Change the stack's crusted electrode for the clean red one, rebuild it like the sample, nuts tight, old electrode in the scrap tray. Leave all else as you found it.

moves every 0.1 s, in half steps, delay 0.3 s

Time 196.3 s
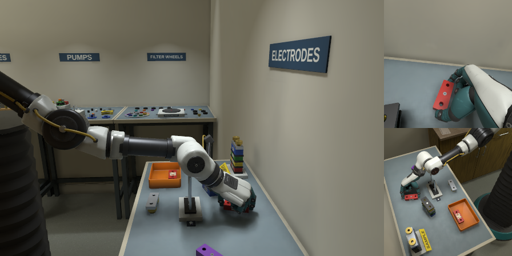C515 R537601422512590542597499474046t515504625i515585625m506543568r490540560l479540554e427543405

R442440505501552502500
R436442506501560502500
R435442505500562500500m500501499r499501499l500501499
R435442505500564500500
R435442505500564500500
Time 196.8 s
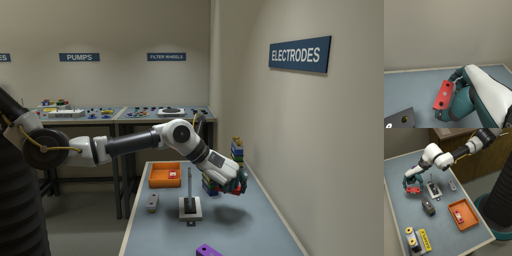C515 R528586422524590537584500445046t515504625i515585625m506543564r490541557l478541551e415555403

R436442506500562500500
R436442506499562503500
R440444506499558503500
R449456506501550502500
R460478505500540500500
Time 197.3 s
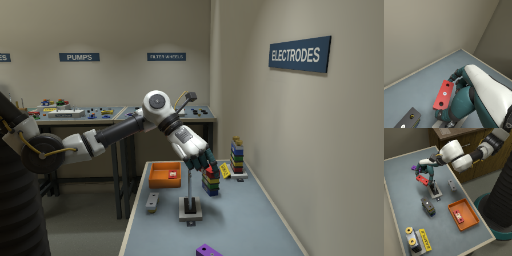C515 R512571422541589518541500409046t515504625i515585625m506544563r490542556l478541551e410558416

R472502503498528501500
R483522502499514503500
R492522502501506502500
R496512502
hold
